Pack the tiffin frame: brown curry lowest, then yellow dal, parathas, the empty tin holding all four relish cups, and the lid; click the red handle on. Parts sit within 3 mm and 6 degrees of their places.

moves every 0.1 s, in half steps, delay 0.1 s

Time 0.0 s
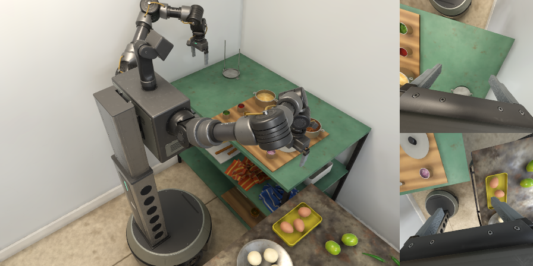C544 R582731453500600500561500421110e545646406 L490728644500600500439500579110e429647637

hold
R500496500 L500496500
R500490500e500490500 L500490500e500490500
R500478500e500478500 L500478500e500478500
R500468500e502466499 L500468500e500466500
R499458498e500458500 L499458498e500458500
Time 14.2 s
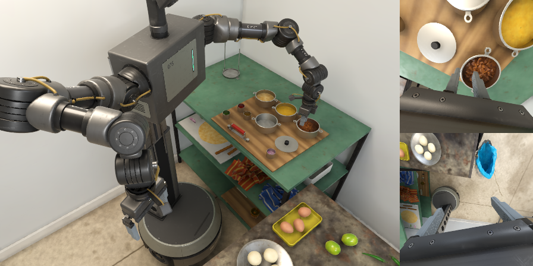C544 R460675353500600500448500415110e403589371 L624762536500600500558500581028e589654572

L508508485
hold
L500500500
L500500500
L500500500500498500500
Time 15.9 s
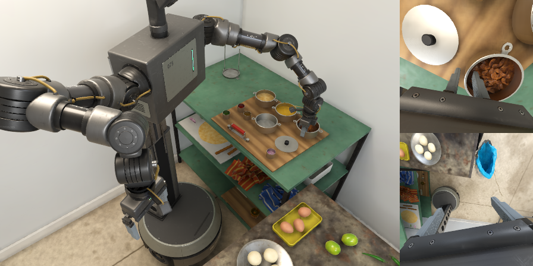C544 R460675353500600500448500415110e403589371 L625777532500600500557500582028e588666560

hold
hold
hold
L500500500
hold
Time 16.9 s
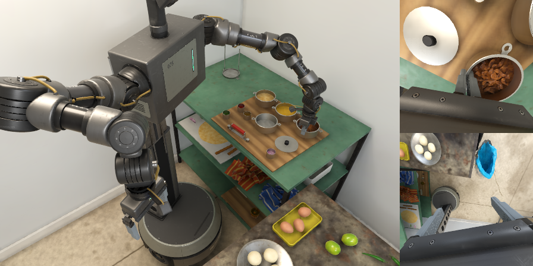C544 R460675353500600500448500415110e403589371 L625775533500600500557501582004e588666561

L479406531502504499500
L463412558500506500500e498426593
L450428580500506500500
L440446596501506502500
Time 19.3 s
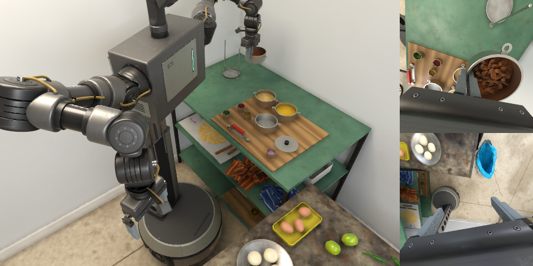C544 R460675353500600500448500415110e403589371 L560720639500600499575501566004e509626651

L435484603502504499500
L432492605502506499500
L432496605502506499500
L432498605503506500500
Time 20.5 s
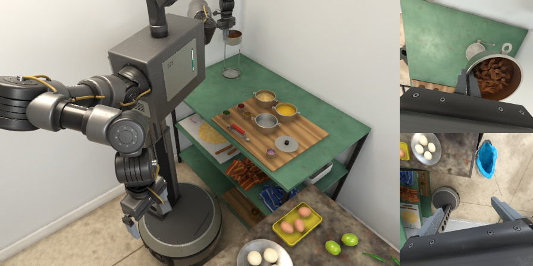C544 R460674353500600500448500415110e403589371 L531718687500600500581501559004e490619650

hold
hold
hold
L500522500503500497500
L502546499502502496500
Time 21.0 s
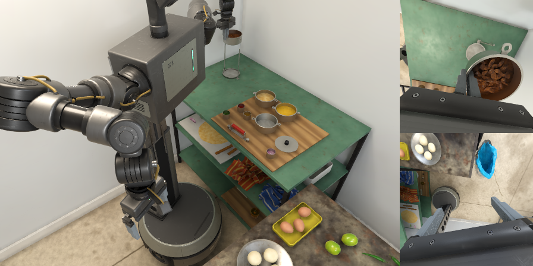C544 R460674353500600500448500415110e403589371 L531717687499600500581500559004e490619650

L500558497
L500554500
L500544500
L500532500
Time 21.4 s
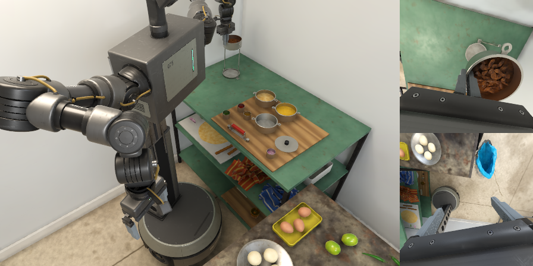C544 R460674353500600500448500415110e403589371 L531727687501600500581499558004e490625651

L499528498
L499530498
L499542498502500499500
L500556500
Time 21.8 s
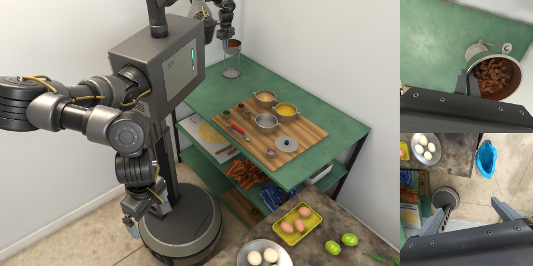C544 R460674353500600500448500415110e403589371 L531734687501600500581499558004e492630652

L500574500
L501586502
L500592500
L502592499e519578497
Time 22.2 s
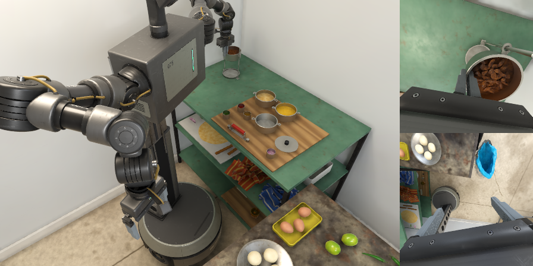C544 R460674353500600500448500415110e403589371 L531748687501600500581499558004e495640653

L500592500e512592492
L502590499e511598488
L500578500e508590485
L500560500e507578484
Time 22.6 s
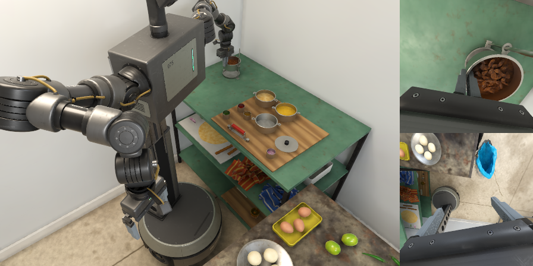C544 R460675353500600500448500415110e403589371 L531767687501600500581499558004e498657651

L500544500e501562483
L499528498e501544489
L499514498
hold
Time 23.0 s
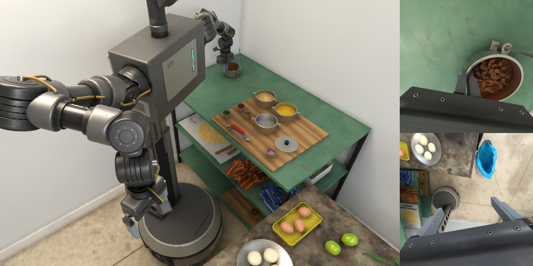C544 R460674353500600500448500415110e403589371 L531777687501600500581499558004e500670648

hold
hold
hold
L500502500500500500520
hold
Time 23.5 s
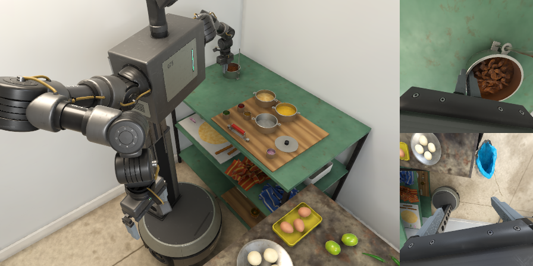C544 R460674353500600500448500415110e403589371 L531778687501600501581499558004e500671648

hold
hold
hold
hold
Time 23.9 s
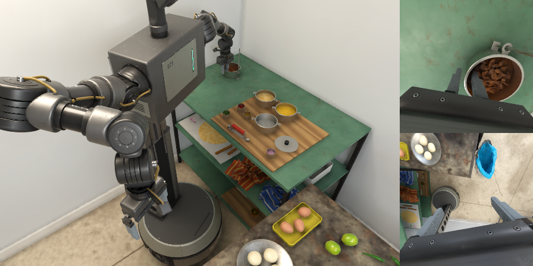C544 R460675353500600500448500415110e403589371 L531778687501600501581499558024e500671648

L502486499
L502462499e475484505
L500430500500498500504e458466509
L499402498500496500500
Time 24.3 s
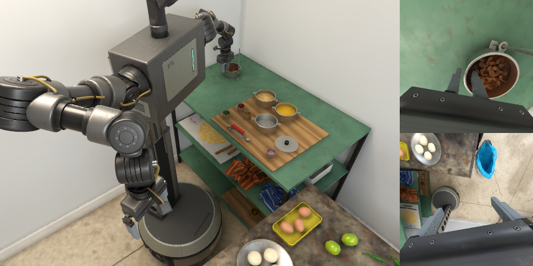C544 R460674353500600500448500415110e403589371 L531774687501600501581499558024e498669648

L500384497500492500500
L502378493500490500500
L515390477500488500500
L532414452498488501500
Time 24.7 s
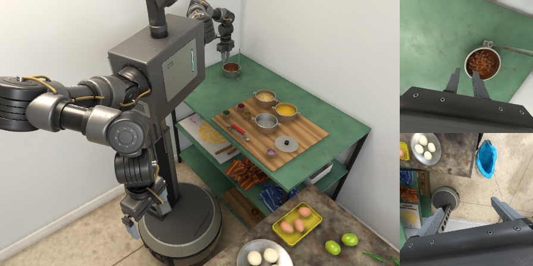C544 R460674353500600500448500415110e403589371 L531752686501600501578498563028e489657651

L550448426497488500500e498464504
L561478408497488500500e518472506
L565498397498488501500e534482506
L567508393498488501500
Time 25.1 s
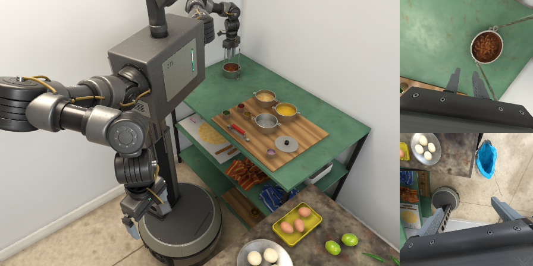C544 R460675353500600500448500415110e403589371 L541742671501600501573499569028e488648652

L566512396500488500500
L568516398499488498500
L566520399499488498500e571504500
L568522398497488500500
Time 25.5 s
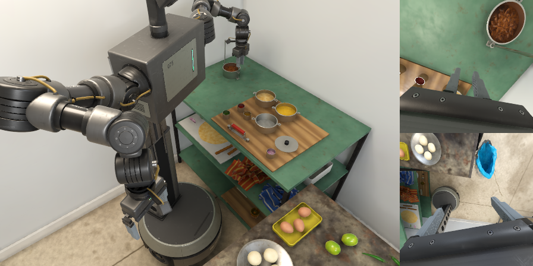C544 R460675353500600500448500415110e403589371 L553745651501600501567499574028e496650652

L565524397498488501500
L566522399498490501500
L566522399500490500500
L566520399499488498500
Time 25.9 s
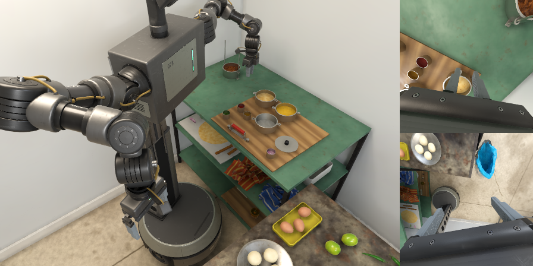C544 R460674353500600500448500415110e403589371 L566750631500600501561499579028e514651651

L566520399499488498500e624478463
L566520399500488500500e640464449
L565522397498488501500e638468437
L565524397498488501500e625486428
